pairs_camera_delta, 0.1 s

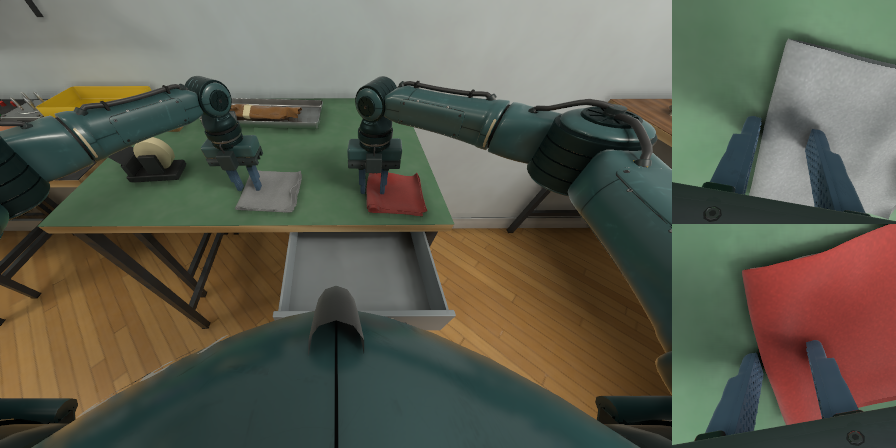R 90 -89 592, 8 66 75, 99 4 -14, 36. L -218 -97 598, 7 64 76, 100 0 -10, 37. Base. Head 0 50. Camera 1232, 0 -64 -77

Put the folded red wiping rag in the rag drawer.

R: position x=+0 y=+3 z=+3 | L: position x=+0 y=+3 z=+3 | base forward=+0 left=+0 turn_left=+0.0 | head pan=+0.1 tilt=+0.0
